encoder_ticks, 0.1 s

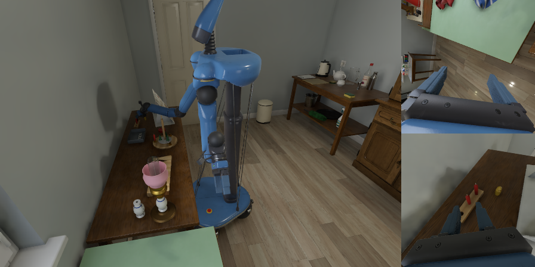R joints 23 25 75 -22 -54 -152, 670 -535 877, 54 -56 -63, -72 -70 0, 36. L joints 92 6 140 0 -103 99, 68 648 1030, -2 68 -74, 17 -72 -67, 94. Torso joints 645. Base. Camera 182 1246 1668, -5 -86 -50, -100 8 -5
2306,2338,2900,1797,1432,324,36,3091,2113,3642,2050,874,3172,94,645,0,0,2048

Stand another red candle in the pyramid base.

2315,2369,2812,1793,1490,333,36,3092,2114,3641,2050,874,3172,94,645,0,0,2048
